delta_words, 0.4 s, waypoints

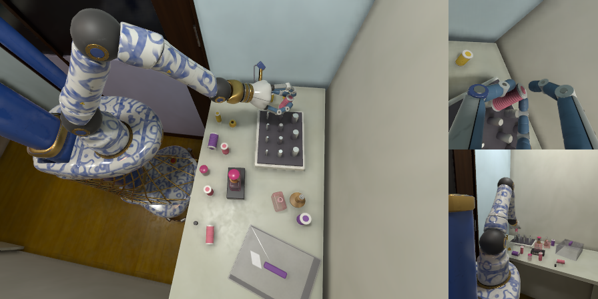R 152 658 432, 90 41 11, 31 -46 -83, 27, tips 0 -24 146, 17 10 144, -19 11 146. Base. Camera 831, -10 93 36, 99 10 0

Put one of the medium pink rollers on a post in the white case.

R down 4 tipaway 0 close 15t500505498i500500500m504495498
